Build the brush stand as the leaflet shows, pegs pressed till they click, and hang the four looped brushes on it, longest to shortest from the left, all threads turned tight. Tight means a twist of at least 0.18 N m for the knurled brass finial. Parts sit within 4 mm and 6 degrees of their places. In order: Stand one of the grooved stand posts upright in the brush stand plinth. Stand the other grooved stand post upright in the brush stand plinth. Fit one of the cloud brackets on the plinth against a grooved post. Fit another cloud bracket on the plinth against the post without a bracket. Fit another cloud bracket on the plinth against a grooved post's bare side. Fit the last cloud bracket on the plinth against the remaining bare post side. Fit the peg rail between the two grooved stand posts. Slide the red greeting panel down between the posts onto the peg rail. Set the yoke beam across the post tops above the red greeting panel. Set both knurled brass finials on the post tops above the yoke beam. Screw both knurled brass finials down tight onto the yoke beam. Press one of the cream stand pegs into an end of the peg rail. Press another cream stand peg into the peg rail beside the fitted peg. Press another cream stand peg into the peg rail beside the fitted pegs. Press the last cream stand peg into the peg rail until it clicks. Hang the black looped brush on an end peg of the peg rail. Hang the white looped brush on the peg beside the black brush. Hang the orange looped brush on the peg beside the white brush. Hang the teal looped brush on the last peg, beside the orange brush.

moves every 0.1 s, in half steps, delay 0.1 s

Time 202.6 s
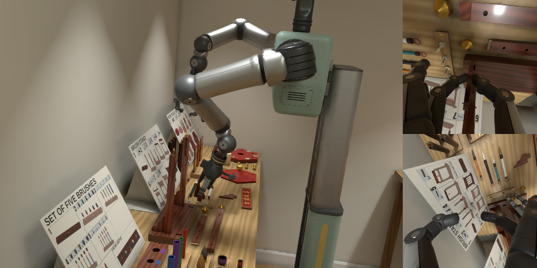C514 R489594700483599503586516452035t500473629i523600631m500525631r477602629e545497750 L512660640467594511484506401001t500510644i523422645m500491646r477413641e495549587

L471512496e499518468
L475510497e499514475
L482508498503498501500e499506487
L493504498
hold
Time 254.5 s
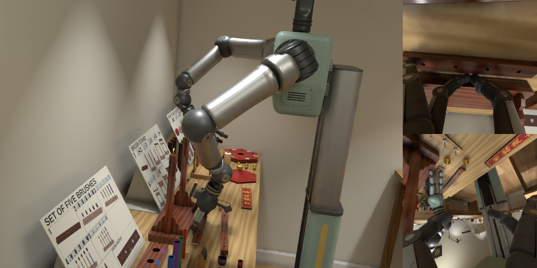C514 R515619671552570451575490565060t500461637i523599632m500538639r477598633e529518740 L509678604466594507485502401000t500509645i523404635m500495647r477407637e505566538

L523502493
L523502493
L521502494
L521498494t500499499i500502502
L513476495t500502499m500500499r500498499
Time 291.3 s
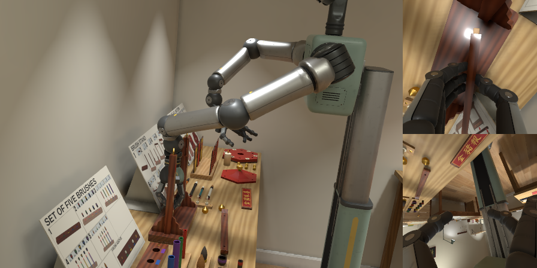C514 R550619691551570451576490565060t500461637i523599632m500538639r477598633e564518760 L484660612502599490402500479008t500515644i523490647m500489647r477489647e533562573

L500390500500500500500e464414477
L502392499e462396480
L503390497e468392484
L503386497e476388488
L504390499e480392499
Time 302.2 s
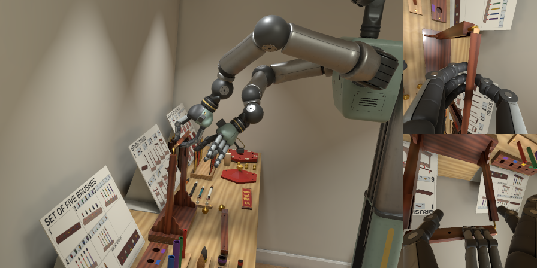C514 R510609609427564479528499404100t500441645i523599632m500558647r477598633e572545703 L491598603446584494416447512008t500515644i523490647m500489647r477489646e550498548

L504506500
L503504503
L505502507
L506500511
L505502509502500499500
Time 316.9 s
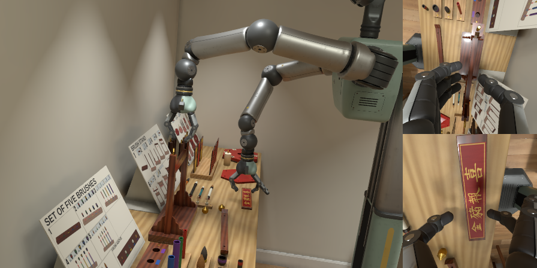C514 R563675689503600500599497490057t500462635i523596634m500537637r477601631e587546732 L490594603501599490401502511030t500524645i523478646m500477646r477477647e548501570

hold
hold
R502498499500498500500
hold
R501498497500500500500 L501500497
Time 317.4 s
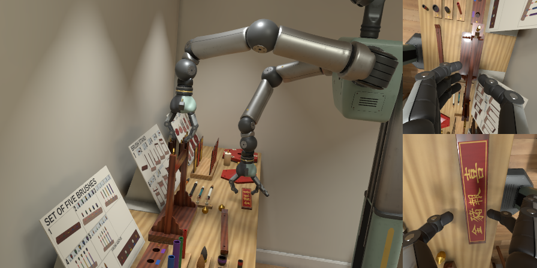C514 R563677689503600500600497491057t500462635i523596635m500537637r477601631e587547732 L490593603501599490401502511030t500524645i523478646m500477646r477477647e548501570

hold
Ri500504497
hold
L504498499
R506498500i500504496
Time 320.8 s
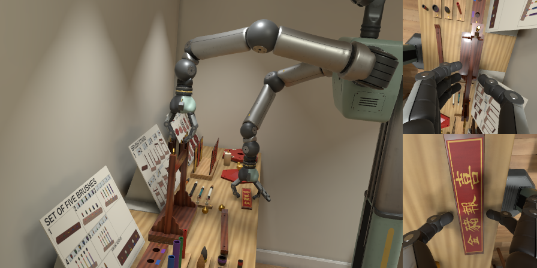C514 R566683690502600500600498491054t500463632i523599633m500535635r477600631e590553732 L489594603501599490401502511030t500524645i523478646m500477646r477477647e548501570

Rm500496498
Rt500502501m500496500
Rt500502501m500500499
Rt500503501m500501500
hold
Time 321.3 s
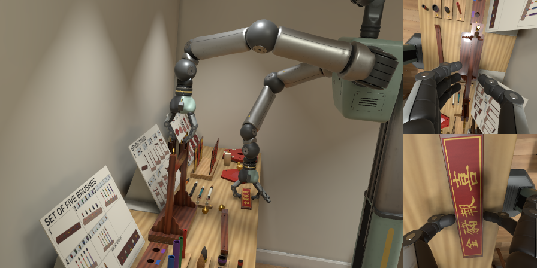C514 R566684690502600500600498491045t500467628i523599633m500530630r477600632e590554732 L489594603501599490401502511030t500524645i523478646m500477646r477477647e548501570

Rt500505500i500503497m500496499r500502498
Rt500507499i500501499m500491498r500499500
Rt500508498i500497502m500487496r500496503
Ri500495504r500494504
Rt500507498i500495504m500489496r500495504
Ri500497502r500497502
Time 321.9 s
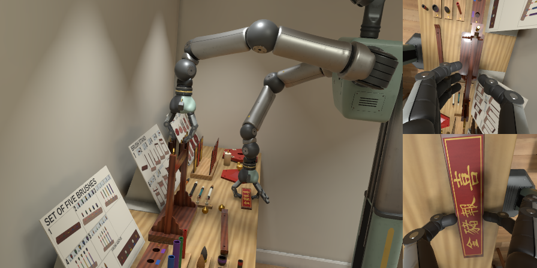C514 R566684690502600500600498491041t500470629i523594637m500528630r477593637e590554732 L489594603501599490401502511030t500524645i523478646m500477646r477477647e548501570

Ri500498502
Ri500498501r500499500 L506500500500498500500t500502500i500498500m500498500r500498500
R502496499i500498501r500498501 L522508509499490496500t500505500i500494500m500495500r500495500e501502515
R502490499r500496502 L543520518499480492500e501504519
R502482499m500490497r500494503 L567530530499468485500i500496500e500514522
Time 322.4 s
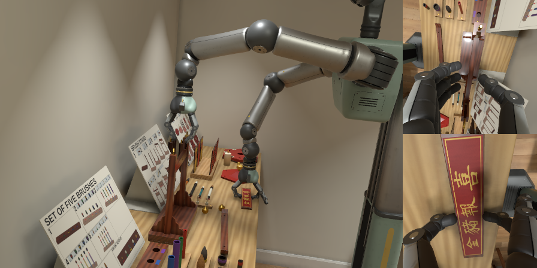C514 R566684690503600500600497491041t500470629i523587641m500528630r477588640e590554732 L491595604502599490400503507033t500526645i523476646m500475646r477476647e548501570

R502476499 L582538535498458484500e498520522
R498458494499500503500r500495503 L588542540497456482500e498522522
R494442483493498505500r500495502 L590544541497456482500e497526514
R482438451482492515500 L592546540497454480500e497532514
R471446423474486527500 L586542536497454482500e496536501
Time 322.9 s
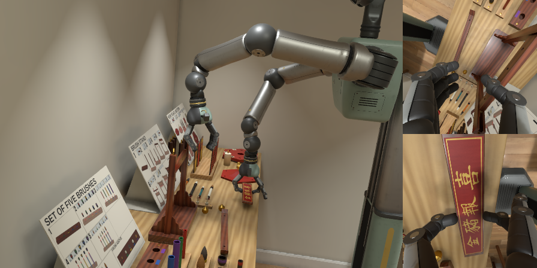C514 R565675688501600498600499491040t500471629i523584643m500528631r477582644e590548736 L512605615521597492406517471040t500529645i523472646m500472646r477472647e547504573

R465448406468484534500r500498501 L589544537499454481500e497548493
R464448405466484534500 L584542535499456481500
R462448405466484534500e517502511 L571534529498464484500
R462450405466482534500 L553524521498474488500
R461452403466482534500 L530514512500486494500
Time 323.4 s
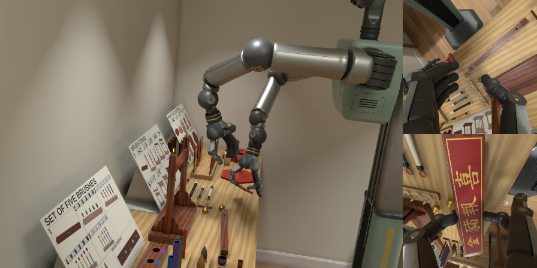C514 R556661664476592469597526502040t500471629i523584643m500528631r477578645e595546743 L534616625538592501429530436040t500529645i523472646m500472646r477472647e546515570

R463454407465484532500
R468458422470486528500
R478470442476490522500
R487482466488494513500
R497494486496498506500
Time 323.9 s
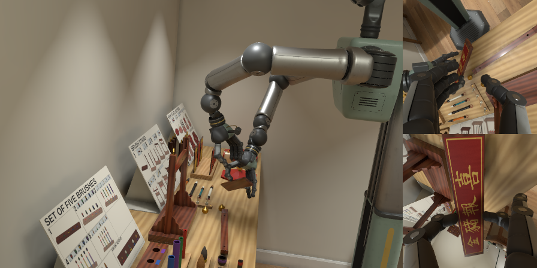C514 R546650642461571442586551504040t500471629i523584643m500528631r477577645e597552741 L538618627541591503434532432040t500529645i523472646m500472646r477472647e546518569

hold
hold
L507514495508498493500t500498500i500501500m500501500r500502500
L514532492518496485500r500501500
R502498499 L519550488525496476500t500494499i500503500m500503500r500503500
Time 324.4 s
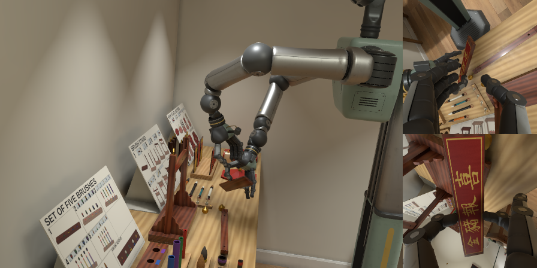C514 R546649641460569440585553504040t500471629i523584643m500528631r477577645e598552741 L538619627543590505435535433040t500529645i523472646m500472646r477472647e546519569

L521560488529496470500t500499500i500499500m500500501r500501500
L519550493525496476500i500501500m500501500
L516534496517496483500
L511516500510498492500
hold
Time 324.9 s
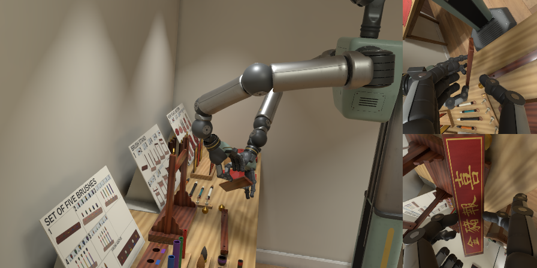C514 R545649641460569440585553504040t500471629i523584643m500528631r477577645e598552741 L542632625560576525448561441036t500527645i523473646m500473647r477474647e548533565

R504498499
hold
L504500499
L510504503498500501500
L517510506
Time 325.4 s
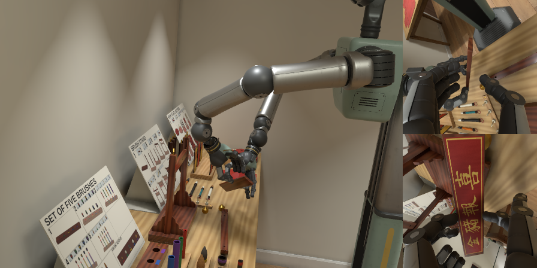C514 R546649641460569440585553504040t500471629i523584643m500528631r477577645e598552741 L543633626561575526448562442035t500527645i523474646m500474646r477474647e548534565

L523516510499500503500
L525522510
L522520507
L517516504
L509506501
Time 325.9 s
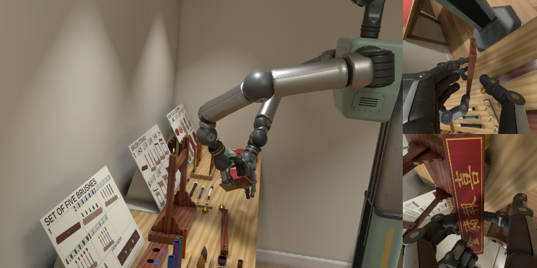C514 R546649641460569440585553504040t500471629i523584643m500528631r477577645e598552741 L548638628560576525448561441036t500527645i523474646m500474646r477474647e549538564

hold
hold
Lt500499500i500501500m500502500r500502500
Lt500495500i500504500m500505500r500505500
hold
Li500504500m500505500r500505500
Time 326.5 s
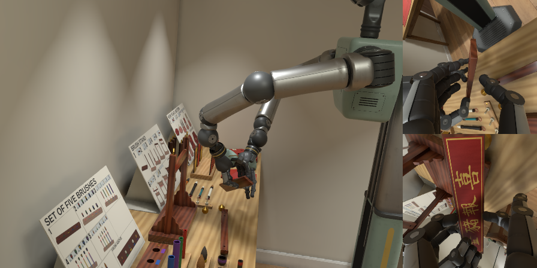C514 R546649641460569440585553504040t500471629i523584643m500528631r477577645e598552741 L549639628560576525448561441031t500525645i523476646m500476646r477477647e549539564

Lt500495500i500504500m500505500r500505500
Lt500496500i500504500m500505500r500505500
Lt500496500i500504500m500505500r500505500
Lt500496500i500504500m500505500r500505500
Lt500496500i500504500m500505500r500505500
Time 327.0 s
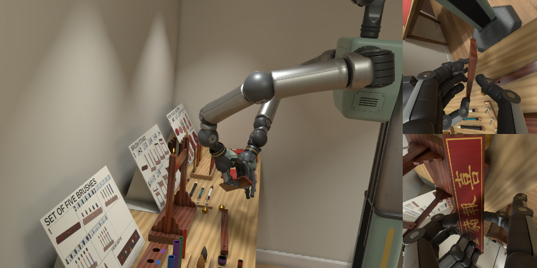C514 R546649641460569440585553504040t500471629i523584643m500528631r477577645e598552741 L549639628560576525448561441018t500519645i523481646m500483647r477484647e549539564

Lt500496500i500504500m500505500r500505500
Lt500496500i500504500m500505500r500505500
Lt500496500i500504500m500505500r500505500
Lt500496500i500504500m500505500r500505500
Lt500496500i500504500m500505500r500503500
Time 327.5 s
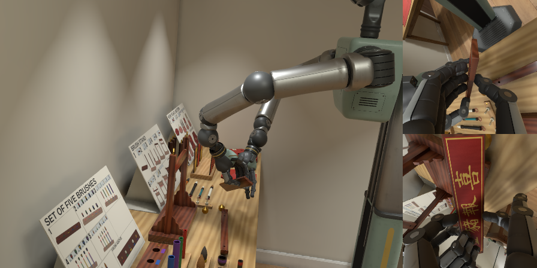C514 R546649641460569440585553504040t500471629i523584643m500528631r477577645e598552741 L549639628560576526448561441006t500514645i523487646m500490647r477490647e549539564

Lt500501500i500504500m500500499r500500499
Li500504500m500500499r500500499
Li500504500
Li500505500
Li500502500
Lt500489496i500504498m500504498r500505498
Lt500479490i500508496m500509496r500510496
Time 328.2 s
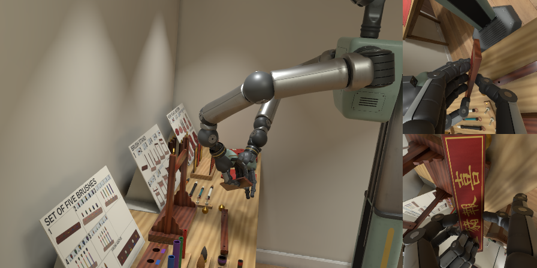C514 R546649641460569440585553504039t500472629i523584643m500528631r477577645e598552741 L549639628560576525448561441007t500516645i523493647m500491646r477490647e549539564

Lt500473485i500512493m500513494r500514493
Li500513494
Lt500476487m500513495r500514494
Rm500489495
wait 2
Rt500503499i500503499m500494498
Rt500501500i500501500m500500501
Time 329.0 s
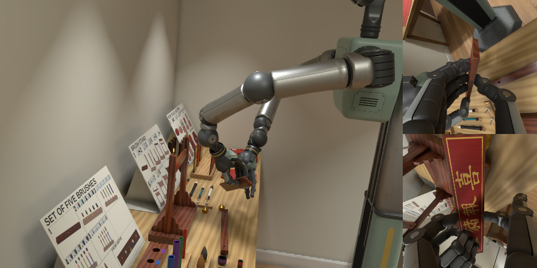C514 R546649641460569440585553503039t500472629i523584643m500528631r477577645e598552741 L549639628560576526448561441002t500512644i523493646m500492646r477492646e549539564

Rt500499500m500501500
Ri500498501
Rt500498500i500499500m500502499
Rt500497500r500502499 L502498499t500477488i500514493m500513494
Rt500494503i500503498m500505503r500506497
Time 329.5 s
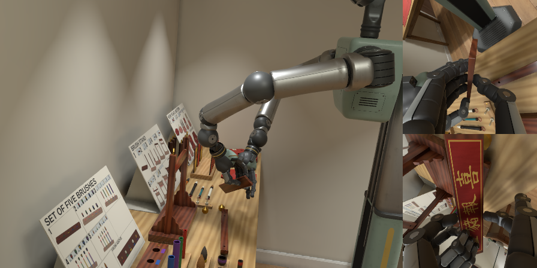C514 R546649641460569440585553504041t500471629i523583643m500529631r477577645e598552741 L549639628560576525448561441002t500512644i523492646m500492646r477492646e549539564

Rt500491508i500510494m500508508r500514492
Rt500489512i500513491m500510512r500516490
Ri500512492m500507509r500516490
Rt500495506i500508493r500513491
Rt500496503i500508494
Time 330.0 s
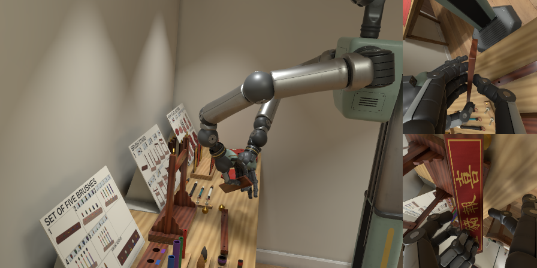C514 R546649641460569440585553504064t500460639i523594636m500541642r477593636e598552741 L549639628560576525448561441002t500512644i523492646m500492646r477492646e549539565

Rt500499501r500504496
hold
Rr500502498
Ri500501499
Rt500501499
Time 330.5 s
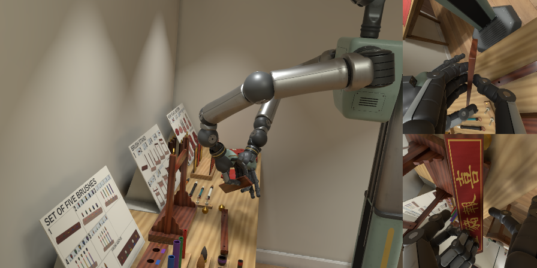C514 R546649641460569440585553504067t500456642i523602630m500541643r477601630e598552741 L549639628560576525448561441002t500512644i523492646m500492646r477492646e549539564

hold
hold
Lt500478488m500514493
R506492504e497490503
R512480515
R521462526500502500500 L495488493500504506500
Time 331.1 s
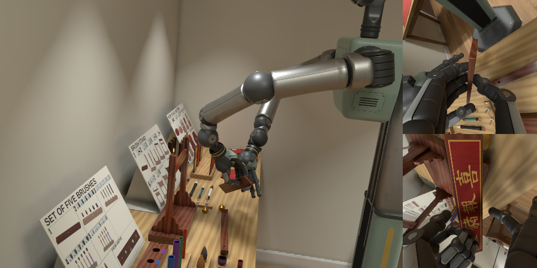C514 R546648641460569440585553504066t500458641i523603629m500541643r477603629e598552741 L549639628560576525448561441002t500512644i523492646m500492646r477492646e549539564

R529448536499504498500 L480470482503512520500
R515440516499518492500t500496504m500504504 L463448469509522535500
R486440473496538484500t500493504m500507504 L448428458511532547500
R461448436497552480500t500490503m500510503 L439418451512536555500
R447460415497558475500t500489502m500510501e414506419 L435418448511536558500
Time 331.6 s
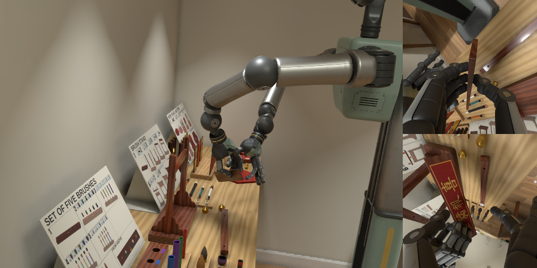C514 R547634643454572447588546485076t500453644i523603629m500546646r477603629e601545747 L539627622540589521422545457002t500512644i523493646m500492646r477492646e547527554

R440462409497562475500t500489500m500510500e404508393 L435420448511536558500
R438462410497562475500 L435418448513536557500
R439464412497562475500t500492500 L439420451513536557500
R440464414497562475500t500494500 L441422452510536556500e542452418
R446464420498558477500t500497500m500501500 L439418451511538558500e550464413
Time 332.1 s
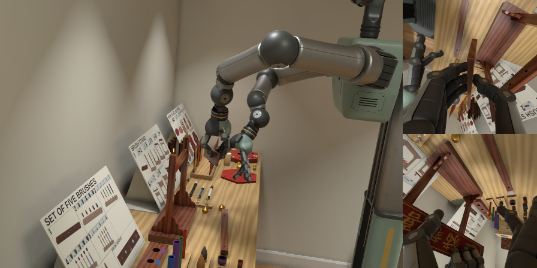C514 R530625620448581472573526437099t500441645i523603629m500557647r477603629e579549719 L520606608496597525401498490002t500512644i523492646m500492646r477492646e554508531

R459472436499546481500t500500499 L436420449513538557500e559480407
R474482461499530487500t500501500 L444430455511532551500
R490490485500514494500 L455442466508526544500
L474462482506516528500
L490484495502508512500
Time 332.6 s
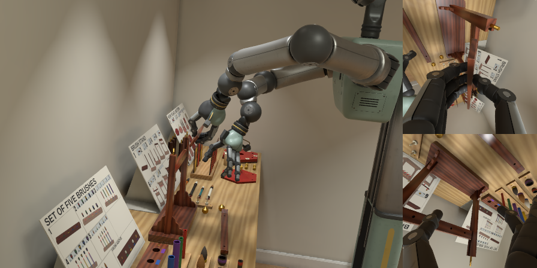C514 R522619607452587486555517418100t500440645i523603629m500558647r477603629e571549691 L504588596463584540413454516002t500512644i523492646m500492646r477492646e569503509

hold
hold
hold
Lt500479489i500515493r500514493
L505496502
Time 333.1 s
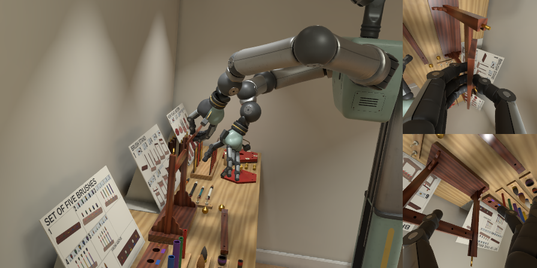C514 R522620608452587486555517418100t500440645i523603629m500558647r477603629e571549691 L503587596462583541414451517002t500512644i523492646m500492646r477492646e571503507

R505498502
hold
R503498503
hold
hold
L491498504
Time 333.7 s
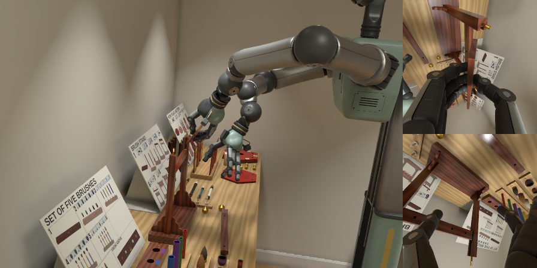C514 R522620608452587486555517418100t500440645i523603629m500558647r477603629e571549691 L503587596462583541414452517002t500512644i523492646m500492646r477492646e571503507

L477500507501500497500
L463500510500502496500
L454504509500502494500
L464510507500502496500
L478514504
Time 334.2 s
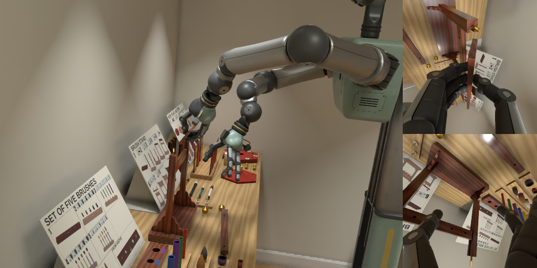C514 R522620608452587486555517418100t500440645i523603629m500558647r477603629e571549691 L495588597465584542413454518002t500512644i523492646m500492646r477492646e566503512

L492514501
L498510501
L501504502
hold
hold
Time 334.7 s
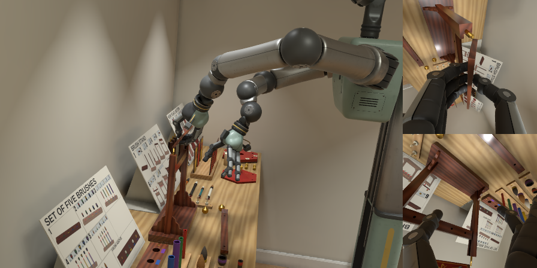C514 R522620608452587486555517418100t500440645i523603629m500558647r477603629e571549691 L492592597465584542413455518002t500512644i523492646m500492646r477492646e564505514

Lt500479490m500515493
hold
hold
L505502502501500497500
L507506502500500496500
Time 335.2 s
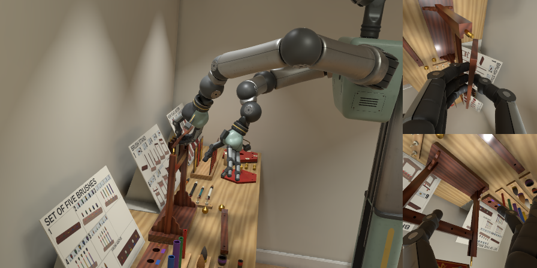C514 R522620608452587486555517418100t500440645i523603629m500558647r477603629e571549691 L492592597466584542413455518002t500512644i523493646m500493646r477492646e564505514

L506506500
L503506497
L503506497
L503504501e495498508
L503502503
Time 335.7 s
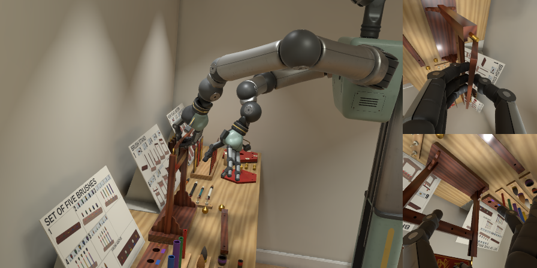C514 R522620608452587486555517418100t500440645i523603629m500558647r477603629e571549691 L492594597467585542412457518002t500512644i523493646m500493646r477492646e564506514

L504502505
L507504508
L506502511502500499500
L505502507504500499500
L503504503
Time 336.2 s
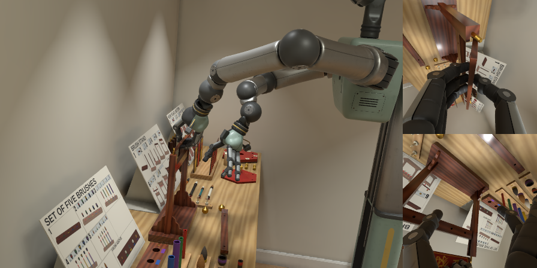C514 R522620608452587486555517418100t500440645i523603629m500558647r477603629e571550691 L492596598467584543412457518002t500512644i523493646m500493646r477492646e563506515

L502506499504500500500
L502504499504500500500
hold
hold
hold
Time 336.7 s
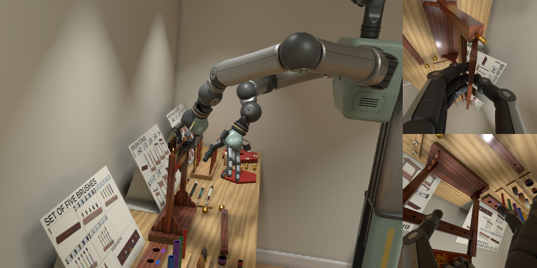C514 R522620608452587486555517418100t500440645i523603629m500558647r477603629e571550691 L492597598468583545411457517002t500512644i523493646m500493646r477492646e564508514

L503498503
hold
L503498503
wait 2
L503498503499500498500
L503496501498500490500
L502494499497500482500
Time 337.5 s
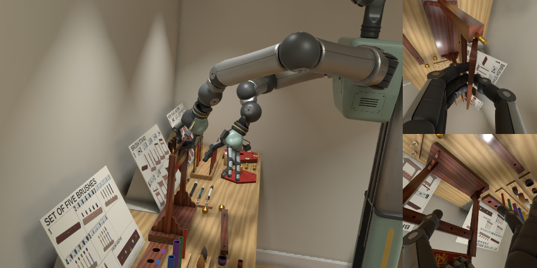C514 R522620608452587486555517418100t500440645i523603629m500558647r477603629e571550691 L493597598469584545411458517002t500512644i523493646m500493646r477492646e564508514

L498496501496502472500
L492496501494502466500
L490496502492500462500
L491498504495500463500
L491502505495500465500
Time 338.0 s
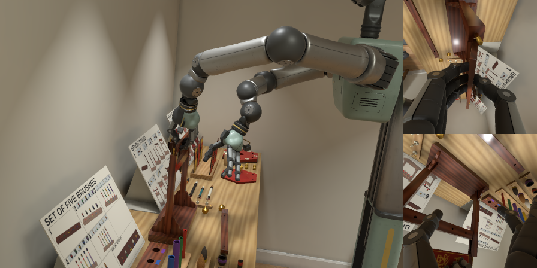C514 R522620608452587486555517418100t500440645i523603629m500558647r477603629e571550691 L491596597495591541403486518002t500512644i523493646m500493646r477492646e557505526

L491502504494500468500
L493504503495500474500
L495504504496500482500
L500504504498500490500
L501506504
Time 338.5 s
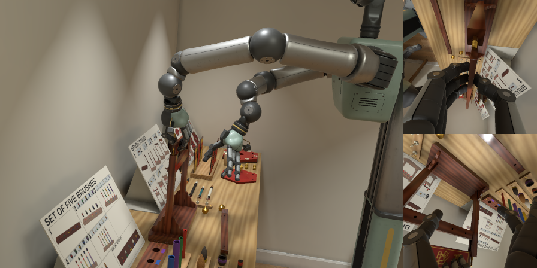C514 R522620608452587486555517418100t500440645i523603629m500558647r477603629e571550691 L488598598517591538402510518002t500512644i523493646m500493646r477492646e549506547

L503506501
hold
L503498501
hold
hold
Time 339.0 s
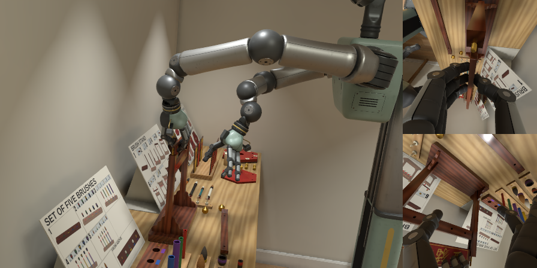C514 R522620608452587486555517418100t500440645i523603629m500558647r477603629e571550691 L488599598517591538402511518002t500512644i523493646m500493646r477492646e548508550

hold
L505500502
L504504500
L504508500
L505510502
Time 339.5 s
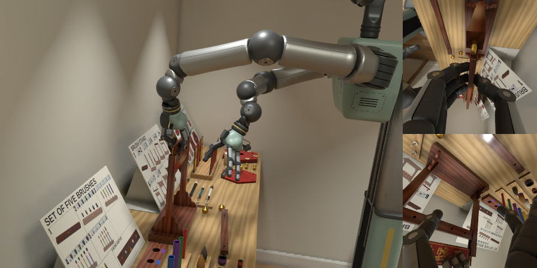C514 R522620608452587486555517418100t500440645i523603629m500558647r477603629e571550691 L488600598517591538402511518002t500512644i523493646m500493646r477492646e548508550

L505510502
L505508502
L504508500
L504508500
L504510500t500479490m500515492r500514493
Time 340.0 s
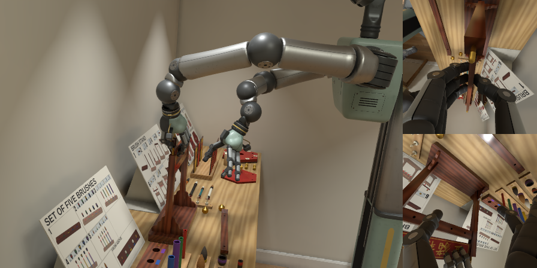C514 R522620608452587486555517418100t500440645i523603629m500558647r477603629e571550691 L488603598517591538402511518002t500512644i523493646m500493646r477492646e548510550

L503508503
L503508503
L504510500
L506510500
L504510500
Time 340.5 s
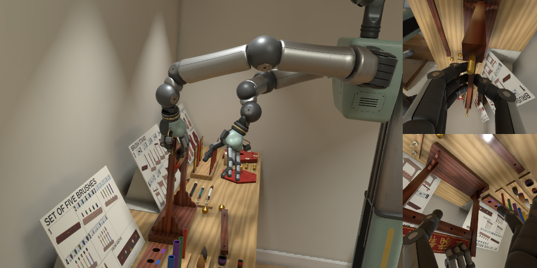C514 R522620608452587486555517418100t500440645i523603629m500558647r477603629e571550691 L488606598517591538402511518002t500512644i523493646m500493646r477493646e548512551

L505506502
L505498502
hold
L503498501
hold
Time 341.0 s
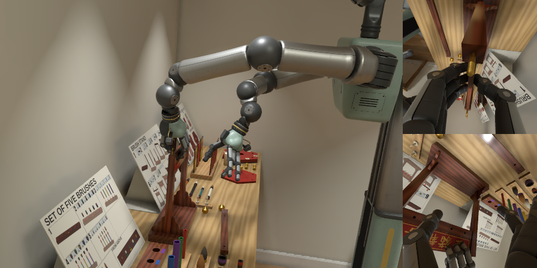C514 R522620608452587486555517418100t500440645i523603629m500558647r477603629e571550691 L488607598517591538402511518002t500512644i523493646m500493646r477493646e547512551

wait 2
Lt500484493i500511495m500511494r500511495
Lt500494498i500504498m500504498r500504498
Lt500501500i500499500m500499500r500499500
hold
Lt500501500i500499500
Lt500501500m500499500r500500499
Lt500503500i500497500m500497500r500497500
Lt500507500i500491500m500491500r500491500
Lt500510500i500489500m500489500r500488500
